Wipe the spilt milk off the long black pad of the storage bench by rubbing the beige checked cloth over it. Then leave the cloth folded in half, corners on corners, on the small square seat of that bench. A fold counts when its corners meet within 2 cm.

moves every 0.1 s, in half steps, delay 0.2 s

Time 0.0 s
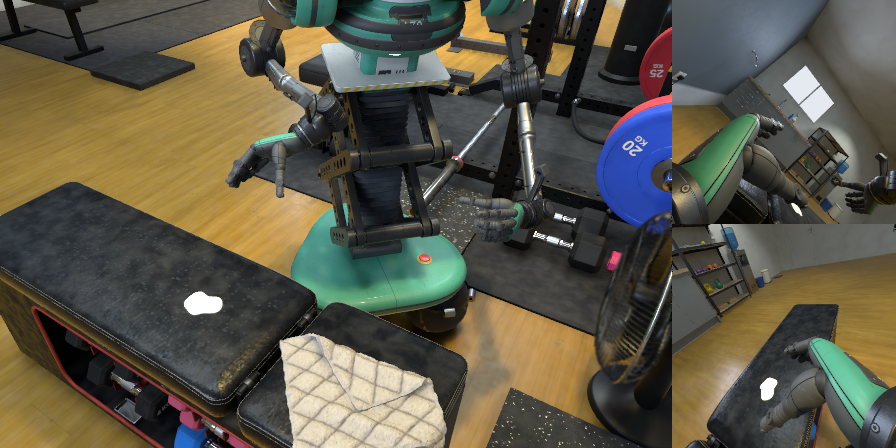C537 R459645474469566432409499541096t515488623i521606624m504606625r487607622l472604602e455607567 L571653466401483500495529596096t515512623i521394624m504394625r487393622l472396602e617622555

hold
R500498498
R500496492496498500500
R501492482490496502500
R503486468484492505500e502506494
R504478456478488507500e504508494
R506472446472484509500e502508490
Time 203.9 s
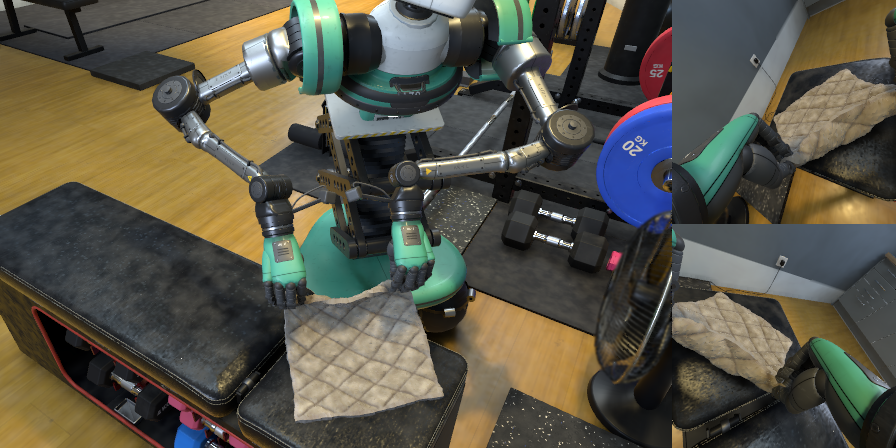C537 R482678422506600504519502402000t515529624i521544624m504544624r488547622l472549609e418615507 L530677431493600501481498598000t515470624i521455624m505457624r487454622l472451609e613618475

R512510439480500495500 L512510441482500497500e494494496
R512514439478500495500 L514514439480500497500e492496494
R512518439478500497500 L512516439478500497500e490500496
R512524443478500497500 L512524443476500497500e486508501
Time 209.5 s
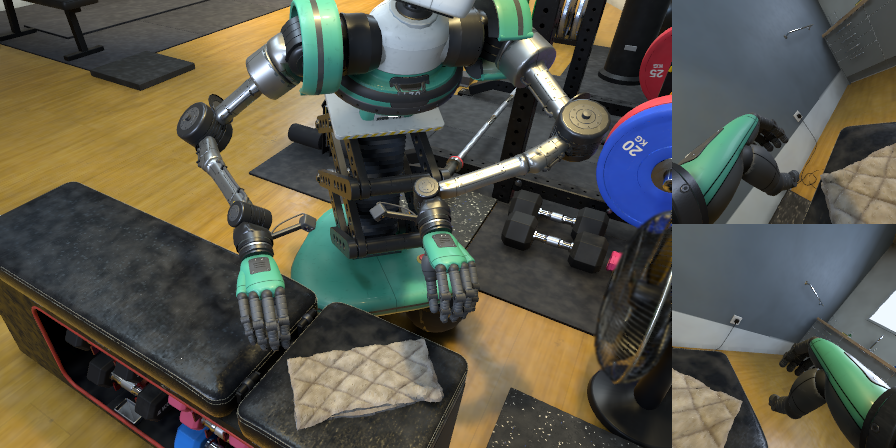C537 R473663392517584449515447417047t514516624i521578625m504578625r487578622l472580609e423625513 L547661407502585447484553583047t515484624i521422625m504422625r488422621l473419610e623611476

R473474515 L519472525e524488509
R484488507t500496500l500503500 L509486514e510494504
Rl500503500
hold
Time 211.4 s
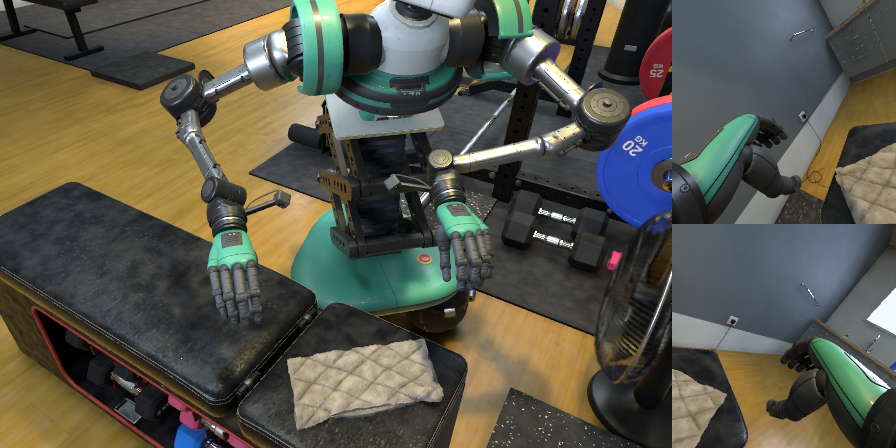C537 R465657396517585449516447417060t515509624i521584625m504584625r487585622l473587609e419617517 L552654414503584446484554583060t515491624i521416625m504415625r488415621l473414610e629609478

done
